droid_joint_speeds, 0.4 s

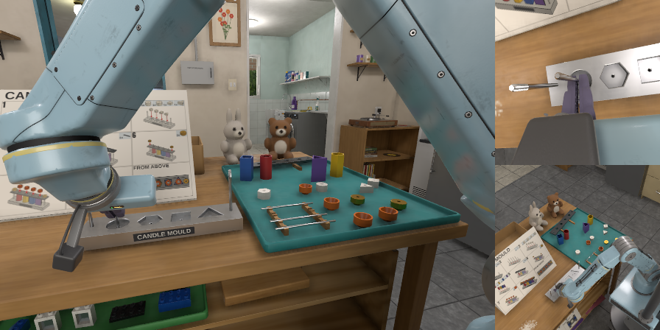R joints -66 31 0 104 -79 53 101, 398 455 53, 71 0 -71, 0 -100 -1, 3. Torso joints 349. Base. Camera -26 321 232, 94 -23 -25, -24 -97 -1

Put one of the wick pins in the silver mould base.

[0.01, 0.00, 0.00, 0.00, 0.01, 0.00, -0.02, 0.75, 0.000, 0.000, 0.000, 0.000]
